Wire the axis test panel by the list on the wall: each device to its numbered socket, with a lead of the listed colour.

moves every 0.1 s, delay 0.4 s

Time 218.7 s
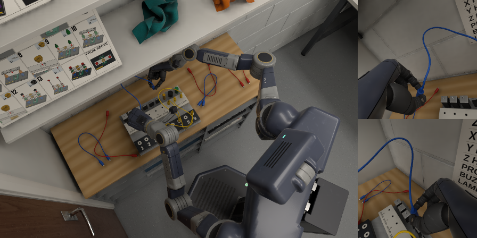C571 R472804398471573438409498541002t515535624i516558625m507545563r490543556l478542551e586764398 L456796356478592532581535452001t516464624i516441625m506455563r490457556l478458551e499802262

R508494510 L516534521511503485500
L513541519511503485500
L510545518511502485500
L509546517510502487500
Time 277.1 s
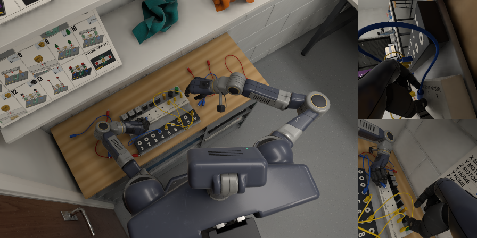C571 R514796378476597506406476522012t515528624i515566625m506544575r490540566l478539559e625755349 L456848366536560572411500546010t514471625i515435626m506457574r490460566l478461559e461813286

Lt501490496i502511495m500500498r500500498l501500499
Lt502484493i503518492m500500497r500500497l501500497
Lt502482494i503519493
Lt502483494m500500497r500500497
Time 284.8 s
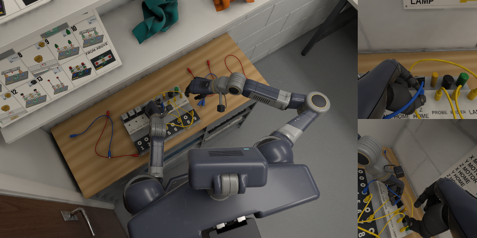C571 R514796378476597506406476522012t515528624i515566625m506544575r490540566l478539559e625755349 L477844385539581543573502432001t516464624i516441626m507455563r490457556l478458551e473817267

L500509498
L500503499
L500501499
hold
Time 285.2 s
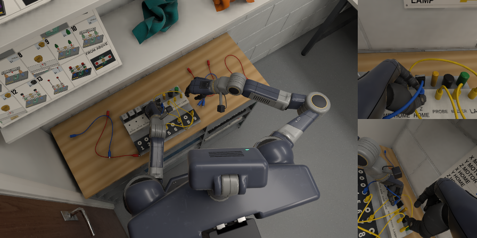C571 R514796378476597506406476522012t515528624i515566625m506544575r490540566l478539559e625755349 L477845385539581544573502432000t516464624i516442626m507455563r490457556l478458551e473817266

hold
Lt501477491i504523490l500500501
Lt500489495i502511495m500501504r500502504l501501503
Lt499503499i500498499m500503507r500504505l501502507
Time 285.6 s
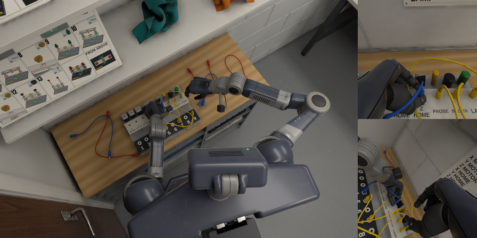C571 R514796378476597506406476522012t515528624i515566625m506544575r490540566l478539559e625755349 L477845385539581543573502432001t516464624i516442626m507455563r490457556l478458551e473817266

Lt498508500i498493500m500503509r500502505l500502505
Lt498508500i498493500m500500504
Lt499506501i498494501m500500502r500500502l500500502
Lt500502500i499498500m500499502r500500502
Lr500500502
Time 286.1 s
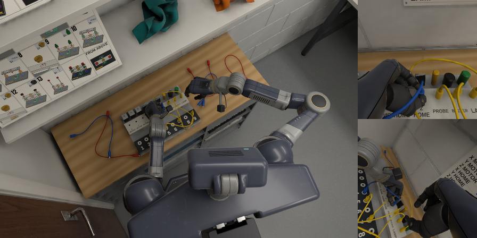C571 R514796378476597506406476522012t515528624i515566625m506544575r490540566l478539559e625755349 L477846385539582543573501432002t516466624i516440625m507457568r490460561l479460556e473817266

L498496497i500501500r500500502l501500501
L495491493m499499501r500500502
L491485490
L488479487l500500501
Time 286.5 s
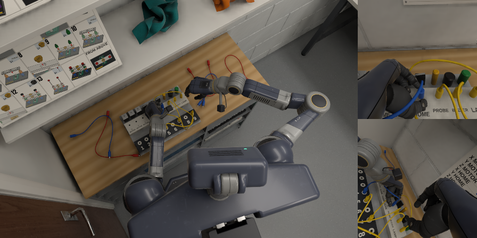C571 R514796378476597506406476522012t515528624i515566625m506544575r490540566l478539559e625755349 L477846385539582543573501432012t515472624i515434626m507457573r490460563l478460558e473817266

L486473484t500500501
L485467482
L483460481
L482453480
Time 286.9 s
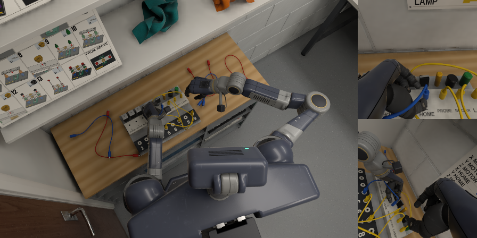C571 R514796378476597506406476522012t515528624i515566625m506544575r490540566l478539559e625755349 L475841382539582543573501432012t515472624i515434626m506457574r490460565l479461559e473817265

L485461484i500498500
L492480492
hold
Lt500500499
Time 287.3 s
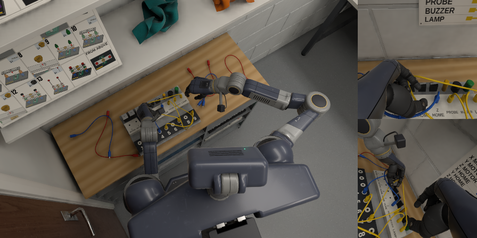C571 R514796378476597506406476522012t515528624i515566625m506544575r490540566l478539559e625755349 L469826375539582543573501432010t516472625i515437625m506456574r490460566l479461560e472817262

Lr499499500l500501500
hold
hold
hold
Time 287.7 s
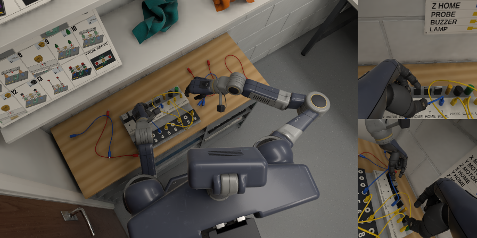C571 R514796378476597506406476522012t515528624i515566625m506544575r490540566l478539559e625755349 L466819372539582543573501432011t515472625i515435625m506456574r490460566l479461560e473817263

hold
hold
Ll501500499
Lr501500499
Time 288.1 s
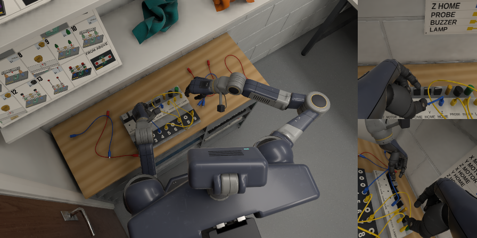C571 R514796378476597506406476522012t515528624i515566625m506544575r490540566l478539559e625755349 L466819372539582543573501432011t515472624i515435625m506456574r490460567l479461560e473817263

hold
hold
L507504496l500499500
L514509494r500499499
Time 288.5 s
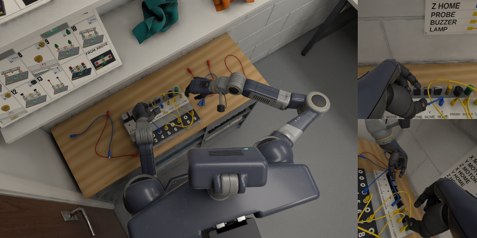C571 R514796378476597506406476522012t515528624i515566625m506544575r490540566l478539559e625755349 L466819372539582543573501432011t515472624i515435625m506456574r490460567l479461560e473817263

L517512492
L516512493m500501501
L510508495
hold
L500500499r499501500
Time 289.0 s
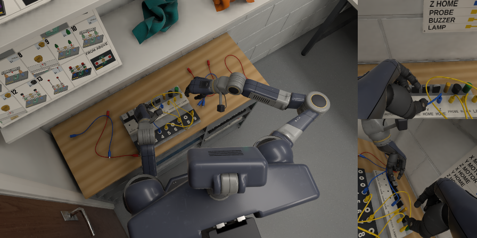C571 R514796378476597506406476522012t515528624i515566625m506544575r490540566l478539559e625755349 L468820371539582543573501432012t515472624i515435625m506456574r490460566l479461559e472816261

hold
Lr500501500
Lt500504501i500493501m500500503r500500501
Lt499516502i500481502m499496520r500502512l501502506
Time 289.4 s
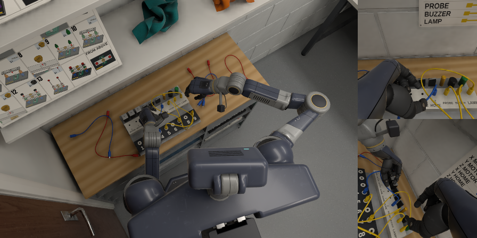C571 R514796378476597506406476522012t515528624i515566625m506544575r490540566l478539559e625755349 L473824369539582543573501432011t515472624i515435625m506457575r490459566l479460559e471816257

Lt500530501i501469500m498475542r498488541l501501525
Lt500534498i505469498m498452544r496457554l497477546
Lt500526497i504480498m499443529r498432540l491444540
Li504489498m500465511r500450516l492440519
Lt500505499m500480501r501474500l495457497
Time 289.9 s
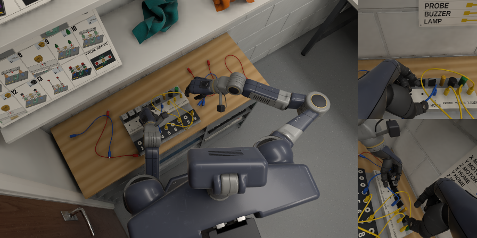C571 R514796378476597506406476522012t515528624i515566625m506544575r490540566l478539559e625755349 L473824369539582543573501432027t515481626i515422627m505456587r490462573l479462563e471816257

Lr500491498l501485495
Ll501493496
hold
hold
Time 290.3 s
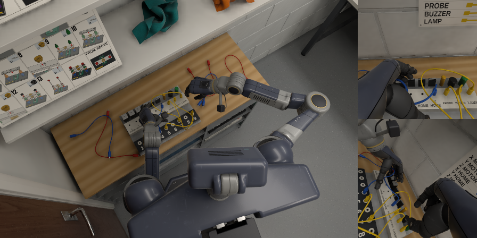C571 R514796378476597506406476522012t515528624i515566625m506544575r490540566l478539559e625755349 L473824369539582543573501432096t515512623i520396625m504400627r488400623l472407608e471816257

L491486493
L481473487
L478468485
L478468485
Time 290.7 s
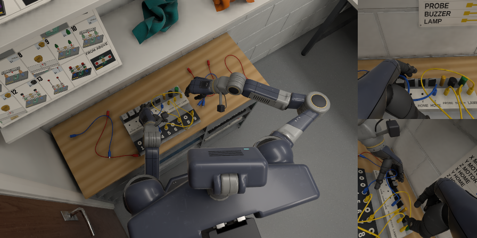C571 R514796378476597506406476522012t515528624i515566625m506544575r490540566l478539559e625755349 L473824369539582543573501432096t515512623i521394624m504394626r487394622l472397603e471816257

L478468486
L478468486
L478468485
L480470486
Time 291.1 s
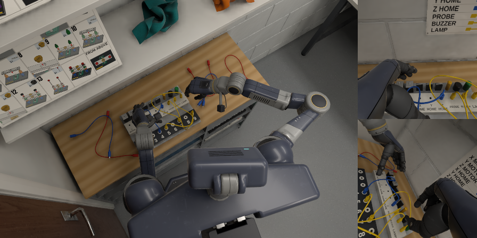C571 R514796378476597506406476522012t515528624i515566625m506544575r490540566l478539559e625755349 L466813364539582543573501432096t515512623i521394624m504394626r487394622l472396602e472816258

L488482491
L495494496
L499499499
hold
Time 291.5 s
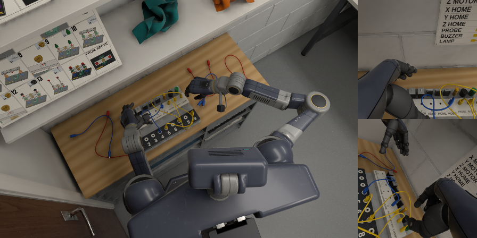C571 R514796378476597506406476522012t515528624i515566625m506544575r490540566l478539559e625755349 L456799359539582543573501432096t515512623i521394624m504394626r487394622l472396602e474817267

hold
Li499500500m500507500r500501500
Li497500500m500530495r500520501l500508504
Li495500500m501554475r501552487l503535506
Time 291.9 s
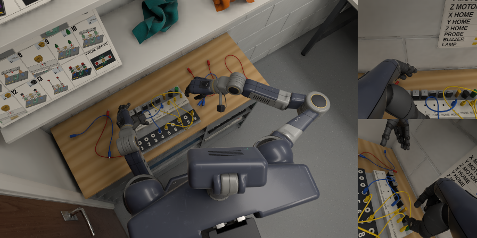C571 R514796378476597506406476522012t515528624i515566625m506544575r490540566l478539559e625755349 L454796357539582543573501432096t515512623i521394624m504394626r487394622l472396602e474816273

Lm502552458r502563457l507560487
Li497500500m502531456r502542447l507555459
Lr501514460l502528455
Lm500501490l501506472
Lm500500497r501500495l501499490
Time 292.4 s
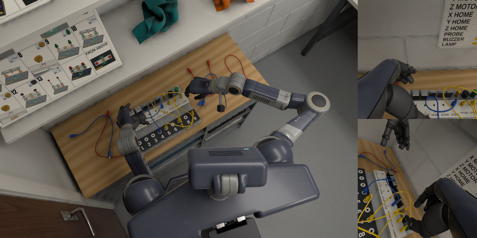C571 R514796378476597506406476522012t515528624i515566625m506544575r490540566l478539559e625755349 L454796357539582543573501432087t515512623i518395624m504426619r487418622l473408607e474816273

L497501499t500496501i500508501l501500496
L483508498498502503500t500488501i500516501
L468516497495503505500t500487501i500515501
L461519497492504508500t500487500i500513500e500498519
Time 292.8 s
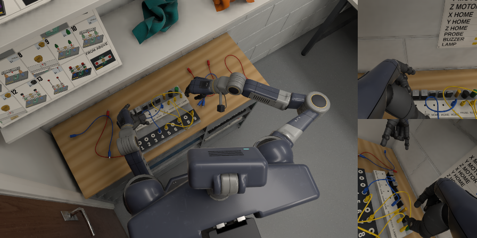C571 R514796378476597506406476522012t515528624i515566625m506544575r490540566l478539559e625755349 L454796357539582543573501432072t515512623i515395624m506457576r489460568l478461564e474816273

L461519498489506511500t500488500i500513500e498496524
L465518498488507512500t500487500i500512500e494495523
L467516497488506513500t500487500i500512500
L470515498489506514500t500489500i500512500
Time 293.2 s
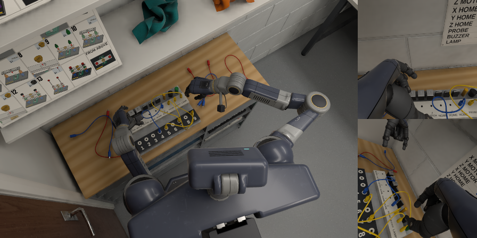C571 R514796378476597506406476522012t515528624i515566625m506544575r490540566l478539559e625755349 L447800357536585539571501430054t515502624i515409625m506456575r490460567l479461560e473816274

L471515498490507514500t500490500i500511500
L471515498490507514500t500491500i500505500
L473515498490506514500t500491500i500503500
L474514499491506515500t500498499i500505499m500500499r500500499l500499499
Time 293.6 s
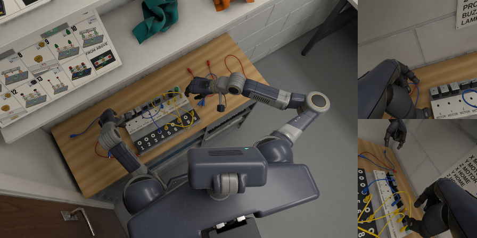C571 R514796378476597506406476522012t515528624i515566625m506544575r490540566l478539559e625755349 L431809356524595520564500423032t515487624i515424625m506456575r490460566l479461560e471815284

L474514498491507515500t500499500i500501500
L475514498491507515500t500498499i500503499
L475515498492506515500t501490498i501508498m500500498r500500498l500500498
L475515497493506515500t500500501i499500500m500500501r500500501l500500501
